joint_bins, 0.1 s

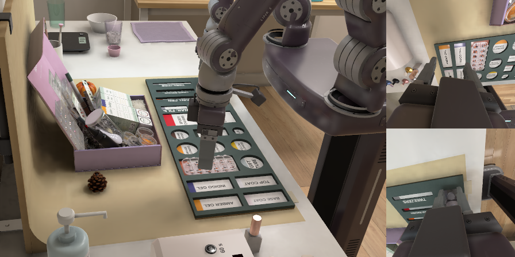R joints 27 -5 60 118 -19 4 82, 253 -290 34, 5 -5 -100, -100 0 -5, 30. L joints 10 19 19 106 0 36 -29, 422 253 128, 0 0 -100, -31 -95 0, 68. Torso joints 626. Base. Camera 694 1006 674, -26 -81 -52, -96 25 9

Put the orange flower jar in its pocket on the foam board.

128 131 116 136 132 129 123 81 119 126 130 129 127 120 135 175 128 128 128 128
